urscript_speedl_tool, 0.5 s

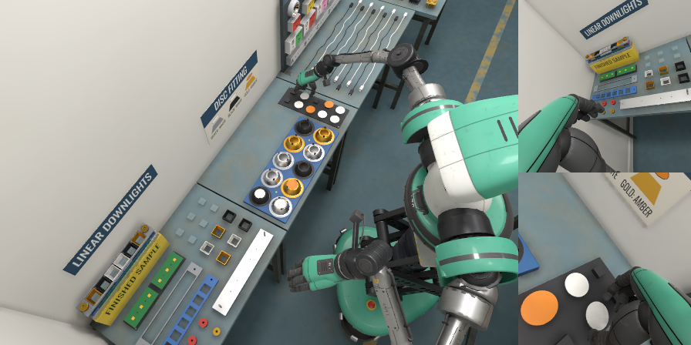R 124 1289 1145, -1 100 0, -99 -1 11, 29, tips 15 16 125, 15 77 125, 6 44 74, -10 40 66, -22 39 59. L 80 932 229, 0 100 0, 100 0 -2, 96, tips 15 12 123, 21 -106 124, 4 -106 125, -13 -107 122, -28 -104 102. Base. Camera 1318, -6 87 49, 100 7 0

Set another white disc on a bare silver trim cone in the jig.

speedl(in_tool([0.001, -0.001, 0.014, -0.01, 0.00, 0.01]), a=5) # right
rq_move(193) # right
set_thumb([0.000, 0.013, 0.001]) # right
set_index([0.000, -0.007, 0.001]) # right
set_middle([0.000, 0.000, 0.000]) # right
set_ring([0.000, 0.000, 0.000]) # right
set_little([0.000, 0.000, 0.000]) # right
speedl(in_tool([0.000, 0.000, 0.000, 0.00, 0.00, 0.00]), a=5) # left
rq_move(0) # left
set_thumb([0.000, 0.000, 0.000]) # left
set_index([0.000, 0.000, 0.000]) # left
set_middle([0.000, 0.000, 0.000]) # left
set_ring([0.000, 0.000, 0.000]) # left
set_little([0.000, 0.000, 0.000]) # left
set_base([0.000, 0.000, 0.000])
